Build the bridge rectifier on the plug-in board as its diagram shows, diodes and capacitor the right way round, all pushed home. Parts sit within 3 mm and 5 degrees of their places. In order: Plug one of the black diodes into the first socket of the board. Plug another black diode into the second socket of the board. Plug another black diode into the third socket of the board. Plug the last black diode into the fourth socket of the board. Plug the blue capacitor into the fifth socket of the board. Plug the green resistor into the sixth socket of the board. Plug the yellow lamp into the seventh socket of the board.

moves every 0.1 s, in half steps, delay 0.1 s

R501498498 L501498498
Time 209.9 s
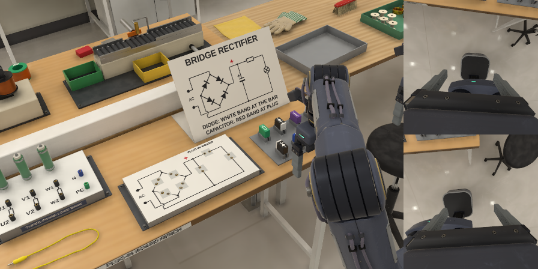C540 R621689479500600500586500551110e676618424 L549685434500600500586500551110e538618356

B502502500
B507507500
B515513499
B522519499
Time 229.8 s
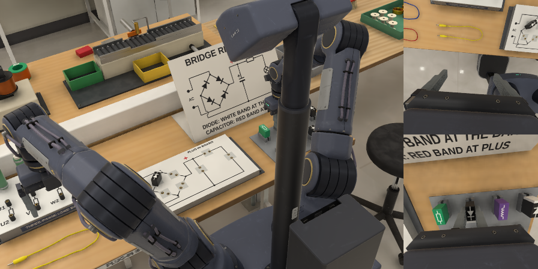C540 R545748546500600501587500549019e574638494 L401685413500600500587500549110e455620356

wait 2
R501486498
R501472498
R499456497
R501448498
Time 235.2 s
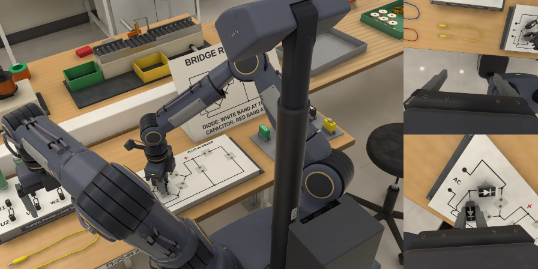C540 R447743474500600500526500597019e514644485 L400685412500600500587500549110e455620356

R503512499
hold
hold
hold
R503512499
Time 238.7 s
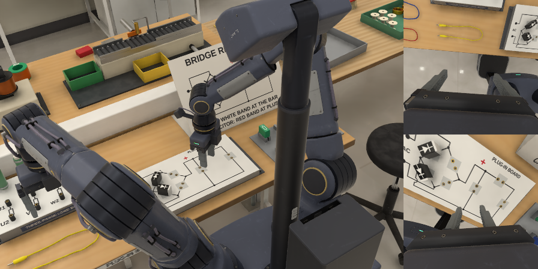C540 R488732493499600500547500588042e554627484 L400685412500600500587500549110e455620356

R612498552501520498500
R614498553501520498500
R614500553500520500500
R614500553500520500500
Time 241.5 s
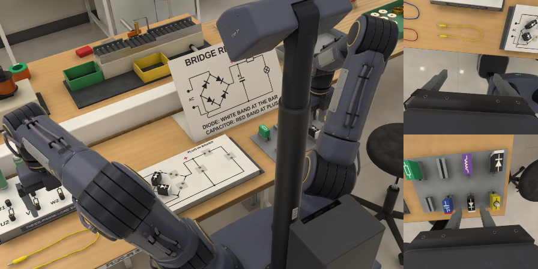C540 R572737533500600500587500550042e584627475 L401685413500600500587500549110e455620357

R503542499
R501542498
R501532498500500500500
R501520498
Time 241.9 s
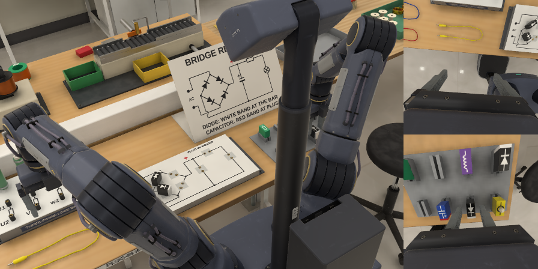C540 R572746533500600500587500550042e584631481 L401685413500600500587500549110e455620357

R501508498
hold
hold
R501500498500500500460
R501500498500500500460
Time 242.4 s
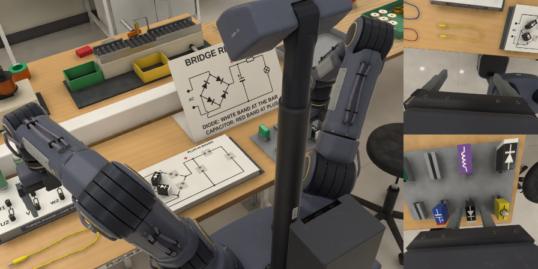C540 R572748533500600500587500550042e584631482 L401685413500600500587500549110e455620357

R501498498500500500460
hold
R499498497500500500462
hold
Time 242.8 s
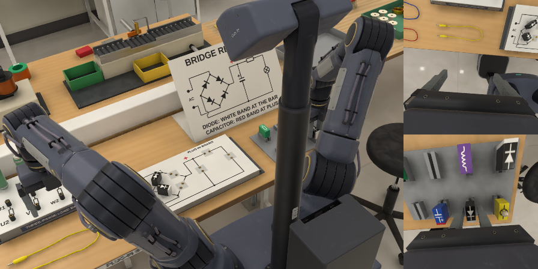C540 R572748533500600500587500550020e584631482 L401685413500600500587500549110e455620357

hold
hold
R501496498
R501486498
R501472498
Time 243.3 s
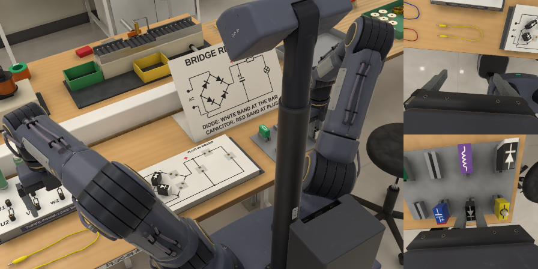C540 R572747533500600500587500550019e584631481 L401685413500600500587500549110e455620357

R501456498
R501448498
R501466498
R500488500
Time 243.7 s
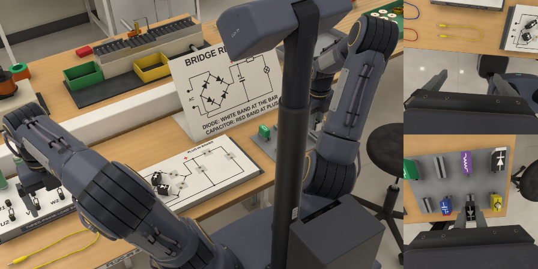C540 R572738532500600500587500550019e584627476 L401685412500600500587500549110e455620357

R500498500
hold
hold
hold
R499484497500498500500
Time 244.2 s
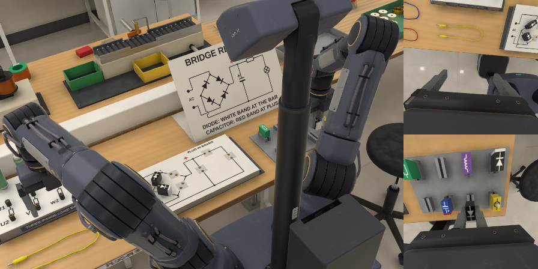C540 R572738533500600500587500550019e584627476 L401685413500600500587500549110e455620357

R493470497500494500500
R476462490500488500500
R455464483500484500500
R432474476500484500500
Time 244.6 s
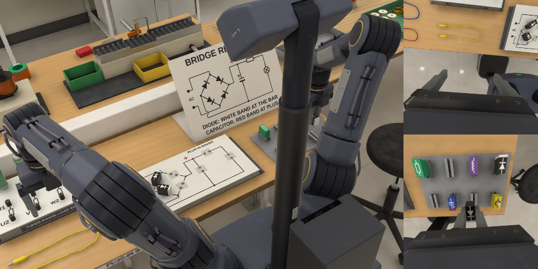C540 R566731531500600500583500557019e583625471 L401685413500600500587500549110e455620357

R411486468500482500500
R398494464500482500500
R388498461499482502500
R384500459499482502500
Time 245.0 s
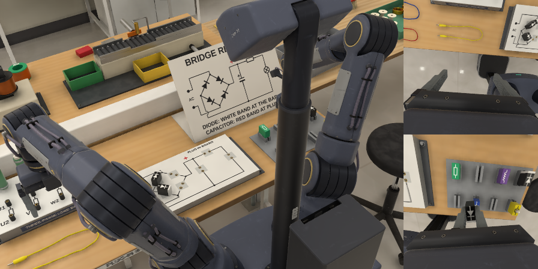C540 R544729524500600500574500567019e579624472 L401685413500600500587500549110e455620357

R386500460500482500500
R387498458500482500500
R387498458499480502500
R386498460501480503500
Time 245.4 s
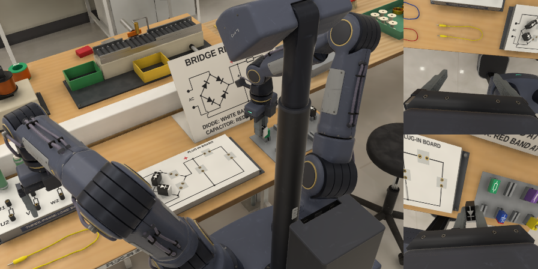C540 R522729516501600500565500576019e573624476 L401685413500600500587500549110e455620357

R388500461501482503500e446518538
R386500460499482502500
R386498460500482500500
R387498458500482500500
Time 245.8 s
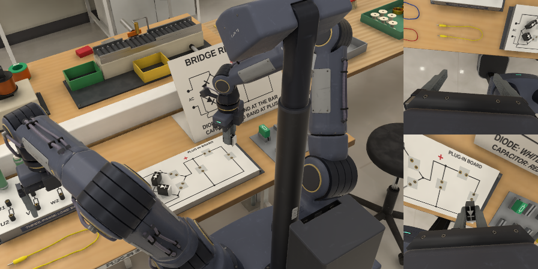C540 R493729507501600500552500585019e556629486 L400685413500600500587500549110e455620356

R385498458499482502500
R392498461501482503500
R397500465502480501500
R407504468500480500500
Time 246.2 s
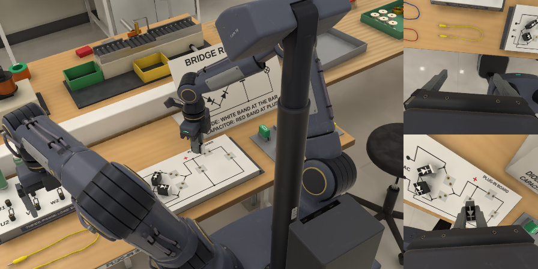C540 R468729498501600500539500592019e537635489 L400685412500600500587500549110e455620356

R421508471499482502500
R442518478501484503500
R459526484502488501500
R478526491500492500500
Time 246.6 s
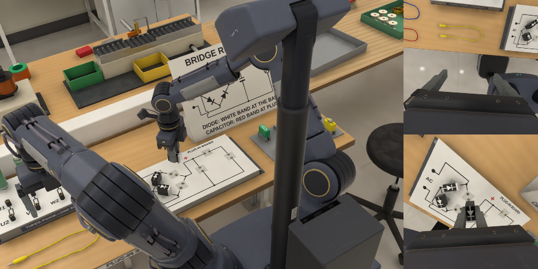C540 R455733494500600500529500596019e527639490 L400685412500600500587500549110e455620356

R493524497
R503514499
hold
hold
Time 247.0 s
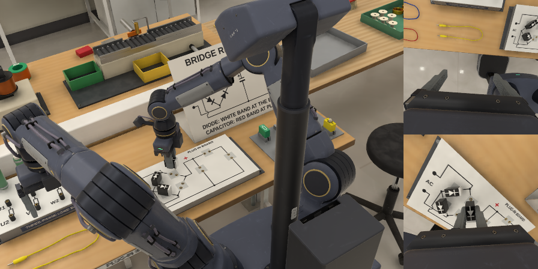C540 R453737493501600500526500596019e522643490 L400685412500600500587500549110e455620356

hold
hold
hold
R504498500
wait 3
R503510499e500510509
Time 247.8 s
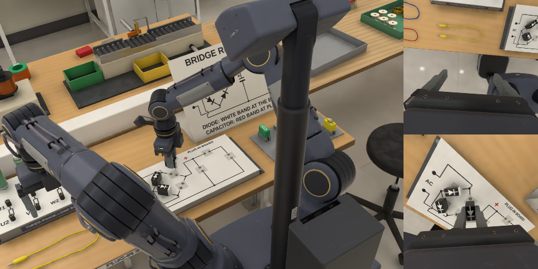C540 R453737493500600500526500596019e523642490 L400685412500600500587500549110e455620356

R502522501
R502526501
R503520499
R504514497
